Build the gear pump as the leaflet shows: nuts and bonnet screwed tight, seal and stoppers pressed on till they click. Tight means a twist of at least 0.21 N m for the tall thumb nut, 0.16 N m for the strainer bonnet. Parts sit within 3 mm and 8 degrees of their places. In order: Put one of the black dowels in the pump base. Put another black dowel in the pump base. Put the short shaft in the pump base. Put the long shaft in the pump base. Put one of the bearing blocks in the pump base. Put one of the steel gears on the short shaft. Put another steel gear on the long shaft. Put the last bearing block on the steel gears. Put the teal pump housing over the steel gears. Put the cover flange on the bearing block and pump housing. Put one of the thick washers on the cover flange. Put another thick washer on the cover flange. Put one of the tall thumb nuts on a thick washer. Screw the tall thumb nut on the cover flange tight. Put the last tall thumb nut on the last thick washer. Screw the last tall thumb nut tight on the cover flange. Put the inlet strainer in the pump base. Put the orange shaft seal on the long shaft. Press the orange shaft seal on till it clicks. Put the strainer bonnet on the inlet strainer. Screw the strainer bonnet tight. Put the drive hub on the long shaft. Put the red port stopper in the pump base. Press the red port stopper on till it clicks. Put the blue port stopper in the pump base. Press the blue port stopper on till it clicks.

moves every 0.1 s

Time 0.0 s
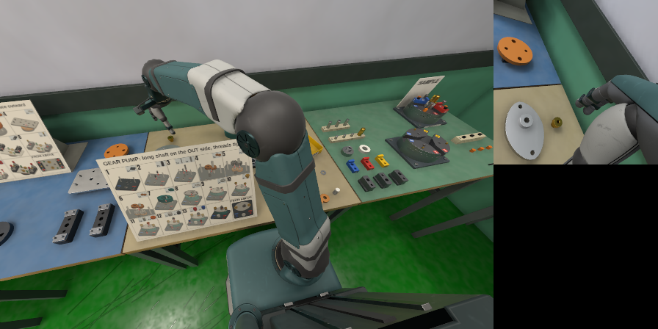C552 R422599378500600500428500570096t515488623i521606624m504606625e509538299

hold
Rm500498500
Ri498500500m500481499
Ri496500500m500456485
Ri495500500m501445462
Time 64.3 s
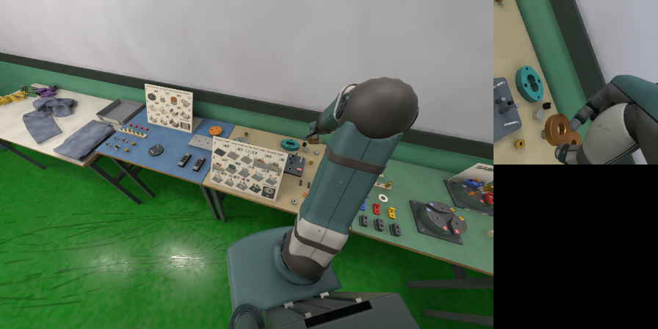C553 R585644402531595501497500600011t515529624i516564625m507545562e550537308

B500500545
B500500553
R500500500 B500500561
B500500568
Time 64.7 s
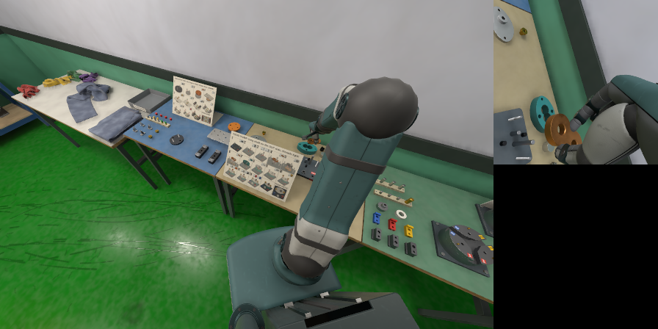C553 R585644402531595501497500600011t515529624i516564625m507545562e550537308

R499499500 B500500573
R499499500 B501500576
B501500577
R500500500500500500500 B501500578
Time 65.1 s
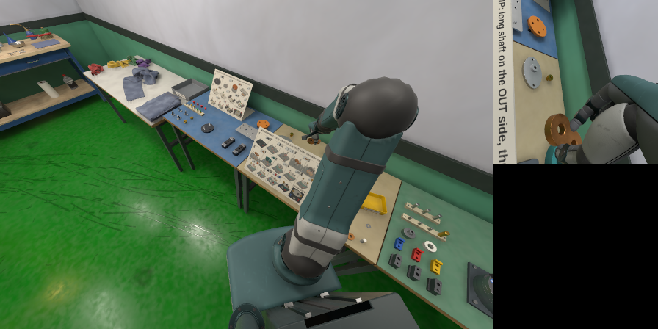C553 R585643402531595501497500600011t515529624i516564625m507545562e550537308

B501500574
B501500569
B501500564
B501500556
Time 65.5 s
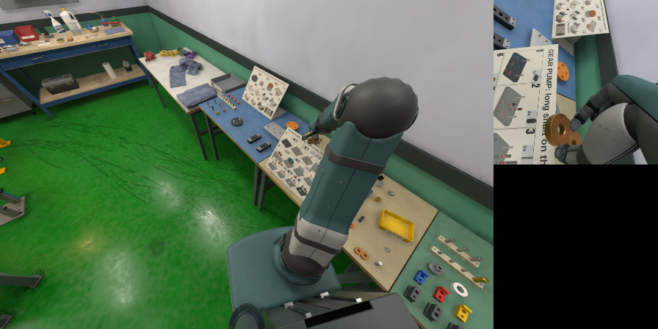C553 R585644402531595501497500600011t515529624i516564625m507545562e550537308

B501500547
R500499500 B501500536
B501499526
B501499514
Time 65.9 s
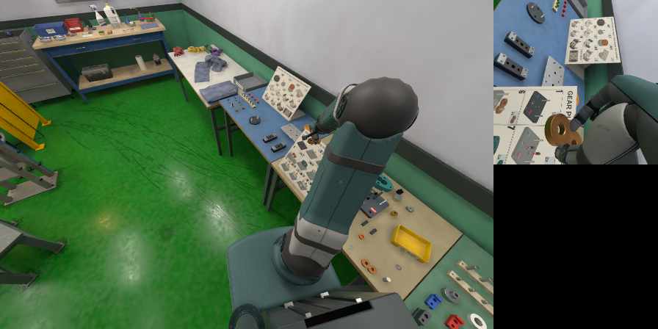C553 R585643402531595501497500600011t515529624i516564625m507545562e550537308

R501500500 B502499505
B509499500
B520499500
B530500505
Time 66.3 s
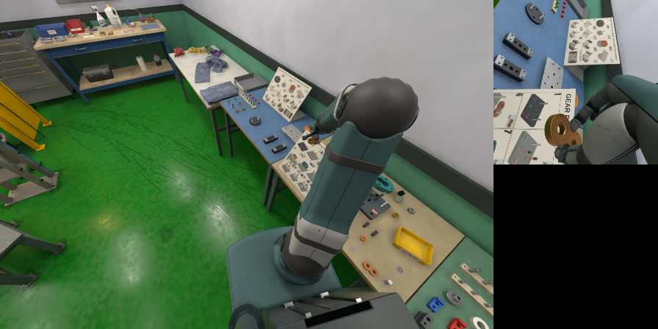C552 R585643402531595501497500600011t515529624i516564625m507545562e550537309

B540500510
B548501509
B555501509
B560501507
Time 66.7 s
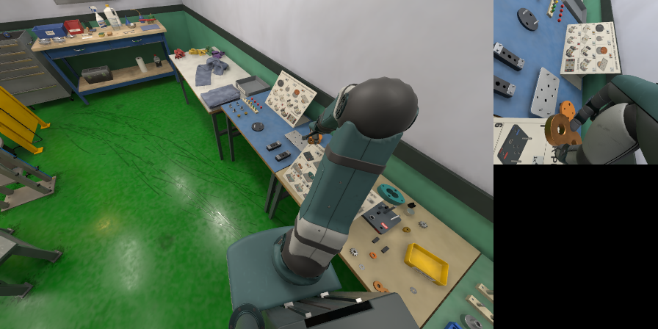C552 R585643402531595501497500600011t515529624i516564625m507545562e550537309

B564501506
B566502506
B567502505
B565502502
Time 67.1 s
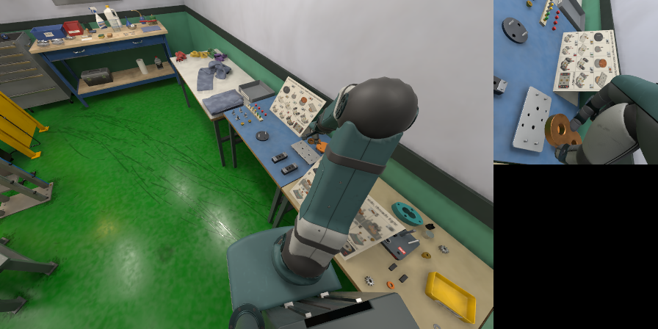C553 R585644402531595501497500600011t515529624i516564625m507545562e550537308

B561502501
B556502500
B549501498
B541501497
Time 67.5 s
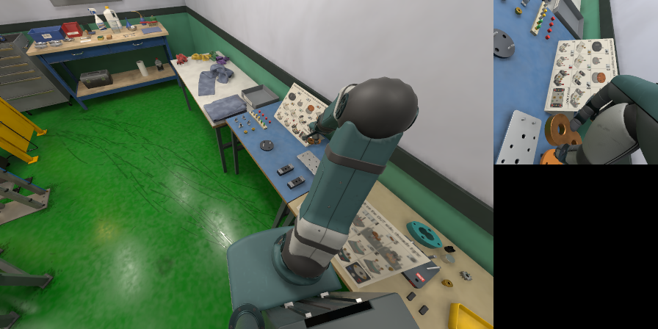C553 R586644402531595501497500600011t515529624i516564625m507545562e550537308

B532501498
B522501499
B511501498
B503501496
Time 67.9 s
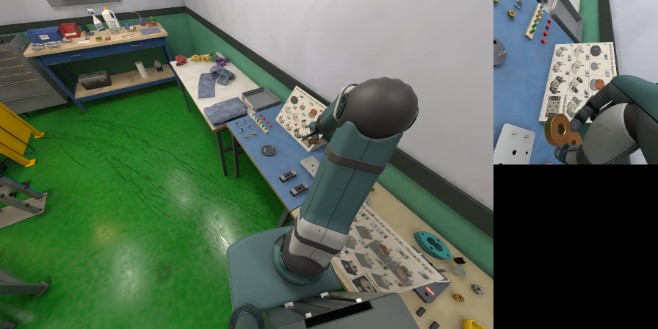C553 R586644402531595501497500600011t515529624i516564625m507545562e550537308

B500501491
B499501484
B499501477
R501499500 B500501470
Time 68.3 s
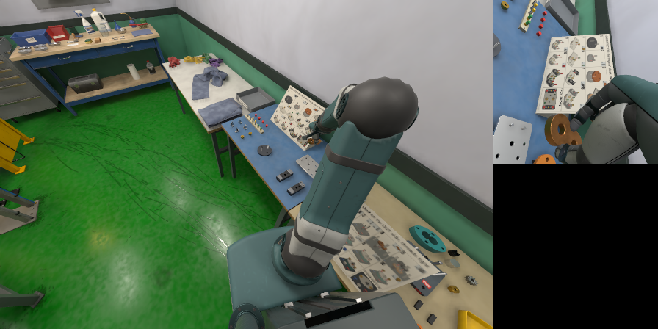C553 R586644402531595501497500600011t515529624i516564625m507545562e550537308

B500501462
B500501454
B500501448
B500501443
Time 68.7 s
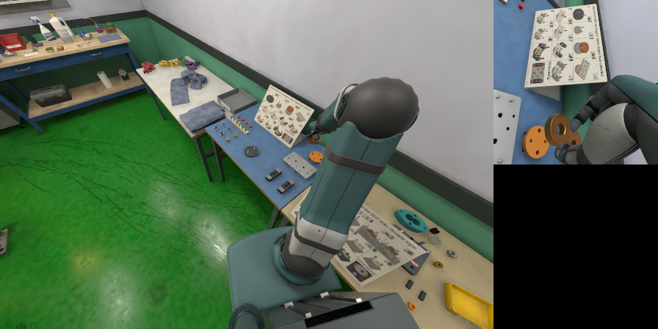C553 R586643402531595501497500600011t515529624i516564625m507545562e550537308

R501500499 B500501437
B500501432
B500501428
B500501425
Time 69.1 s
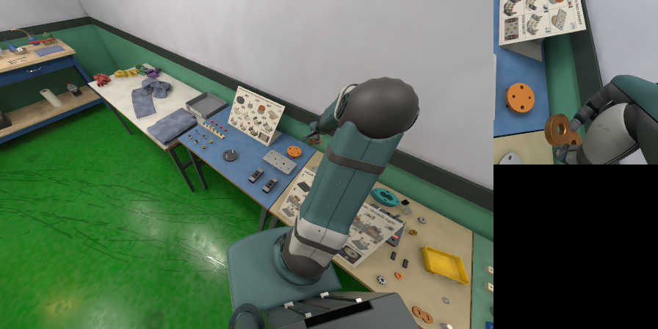C553 R586644402531595501497500600011t515529624i516564625m507545562e550537308

R500499500500500500500 B501501422
B501501419
B500501418
B500501417
